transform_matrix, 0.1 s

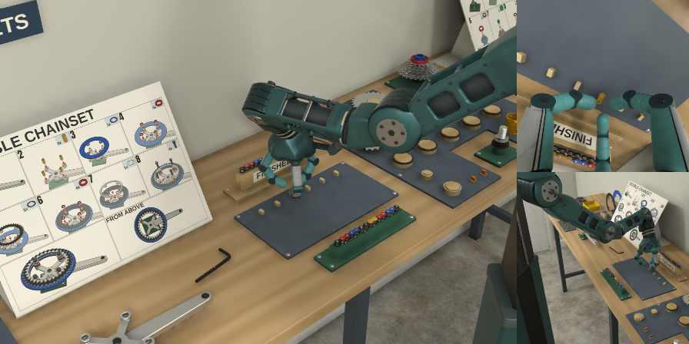R 333 420 23, 0 0 -100, -70 72 0, 22, tips 0 -20 136, 17 10 136, -17 10 136. Base. Camera -808 364 843, 82 9 -56, 9 -100 -3
matrix: -0.717 -0.697 0.003 0.333 -0.697 0.717 0.001 0.420 -0.003 -0.001 -1.000 0.023; gripper: 0.022; thumb: 0.000 -0.020 0.136; index: 0.017 0.010 0.136; middle: -0.017 0.010 0.136
base: 0.000 0.000 0.000

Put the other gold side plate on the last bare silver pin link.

matrix: -0.707 -0.707 0.003 0.333 -0.707 0.707 0.002 0.420 -0.003 -0.001 -1.000 0.021; gripper: 0.023; middle: -0.016 0.009 0.136
base: 0.000 0.000 -0.001
